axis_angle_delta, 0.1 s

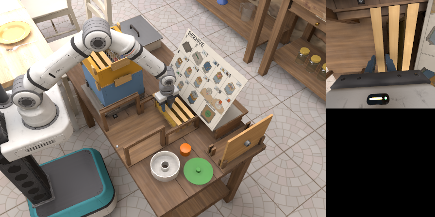R 625 -138 108, -1 0 -100, 99 14 -1, 28. Base. Camera 226 -966 1288, 25 56 -79, 91 -42 0

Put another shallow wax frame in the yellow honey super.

position: 0.0 0.0 -0.2; rotation: -0.58 -0.79 -0.23 0.2
base: 0.0 0.0 0.0
